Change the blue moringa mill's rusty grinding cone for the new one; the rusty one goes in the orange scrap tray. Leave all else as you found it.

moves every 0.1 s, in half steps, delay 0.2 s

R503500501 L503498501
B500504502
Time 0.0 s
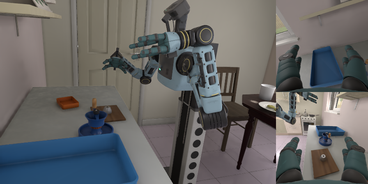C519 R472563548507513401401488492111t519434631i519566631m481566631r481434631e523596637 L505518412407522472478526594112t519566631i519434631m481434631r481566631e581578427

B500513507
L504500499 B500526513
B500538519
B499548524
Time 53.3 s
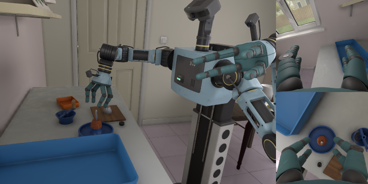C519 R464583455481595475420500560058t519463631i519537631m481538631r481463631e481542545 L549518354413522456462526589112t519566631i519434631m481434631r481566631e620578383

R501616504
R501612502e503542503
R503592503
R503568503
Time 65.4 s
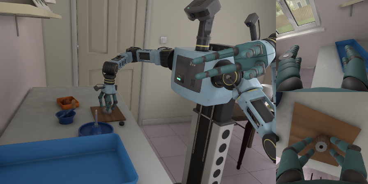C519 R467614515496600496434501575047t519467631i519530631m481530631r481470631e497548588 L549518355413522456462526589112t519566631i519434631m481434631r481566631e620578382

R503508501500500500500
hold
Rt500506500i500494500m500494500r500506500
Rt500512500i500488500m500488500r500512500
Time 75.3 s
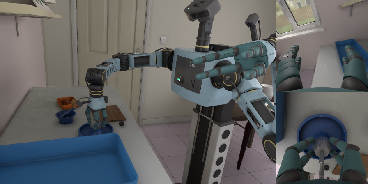C519 R464609455500600500436500577038t519473631i519527631m481528631r481473631e483551530 L549518354413522456462526589112t519566631i519434631m481434631r481566631e620578382

Rr500498500
hold
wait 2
R501454502497496503500t500493500i500507500m500508500r500493500
R501410502496494506500t500487500i500513500m500514500r500486500
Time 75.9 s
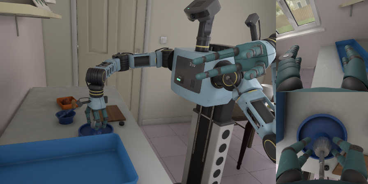C519 R464609455500600500436500577053t518465631i519535631m481534631r481465631e483551530 L549518354413522456462526589112t519566631i519434631m481434631r481566631e620578382

R503372503493492509500
R498368507493492509500t500497500i500504500m500504500r500496500
R467394526489490511500t500489500i500512500m500512500r500489500e495454530
R431430549487488511500t500482501i500521500m500520500r500480500e493470548
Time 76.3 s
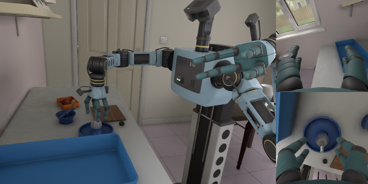C519 R464594455496600497434500575075t518454631i519545631m481546631r481454631e482546531 L549518354413522456462526589112t519566631i519434631m481434631r481566631e620578382

R402468567487488511500i500519500e494488561
R391490573485488512500t500489500e496500566
R388504576488488513500
R389506574486488514500
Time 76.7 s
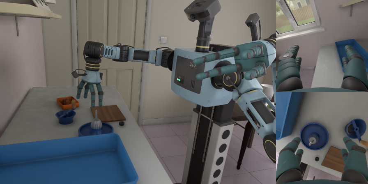C519 R452583462491599489429501570111t518437632i519564631m481563631r481436631e481540539 L549518354413522456462526589112t519566631i519434631m481434631r481566631e620578382

R391506573486488514500
R391510573485490512500
R398528568487490511500
R414546560489492511500
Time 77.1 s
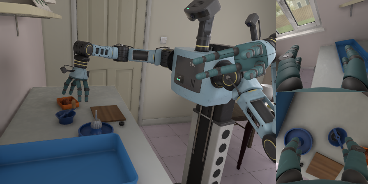C519 R433584474485597480424501565111t518433631i519566631m481566631r481434631e481542549 L549518355413522456462526589112t519566631i519434631m481434631r481566631e620578382

R444548539
R474536521
R492518507
hold
